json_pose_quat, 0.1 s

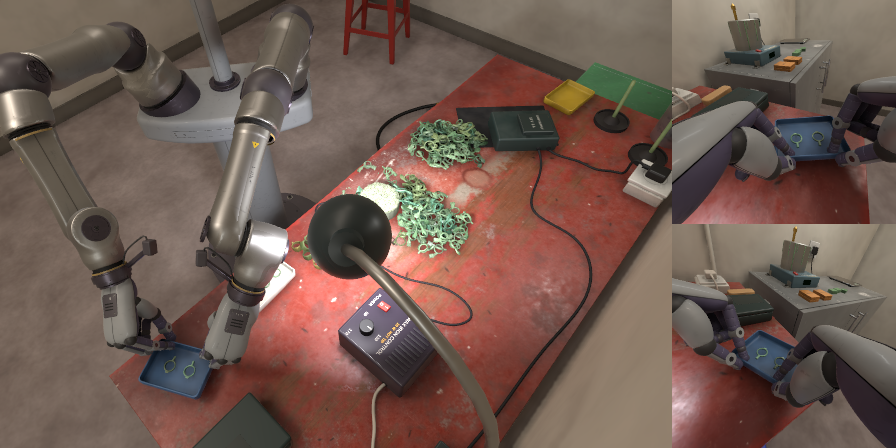R 730 -75 34, 9 38 -92, 98 -18 2, 0, tips 18 40 137, 23 56 138, 5 32 80, -11 28 71. L 757 5 31, -6 -51 -86, -99 11 1, 0, tips 17 -41 137, 23 -55 138, 5 -32 82, -11 -28 71. Camera 1075 261 817, -60 1 -80, 9 99 -6
{"right": {"position": [0.730, -0.075, 0.034], "rotation": [0.119, -0.751, -0.629, -0.162], "gripper": 0.000, "thumb": [0.018, 0.040, 0.137], "index": [0.023, 0.056, 0.138], "middle": [0.005, 0.032, 0.080], "ring": [-0.011, 0.028, 0.071]}, "left": {"position": [0.757, 0.005, 0.031], "rotation": [0.199, 0.643, -0.718, 0.174], "gripper": 0.000, "thumb": [0.017, -0.041, 0.137], "index": [0.023, -0.055, 0.138], "middle": [0.005, -0.032, 0.082], "ring": [-0.011, -0.028, 0.071]}}

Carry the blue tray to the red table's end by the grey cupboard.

{"right": {"position": [0.730, -0.076, 0.023], "rotation": [0.126, -0.754, -0.626, -0.154], "thumb": [0.019, 0.048, 0.135], "index": [0.023, 0.050, 0.136], "middle": [0.005, 0.032, 0.079]}, "left": {"position": [0.757, 0.002, 0.021], "rotation": [0.203, 0.645, -0.717, 0.169], "thumb": [0.019, -0.052, 0.134], "index": [0.022, -0.045, 0.134], "middle": [0.005, -0.032, 0.080], "ring": [-0.011, -0.028, 0.072]}}
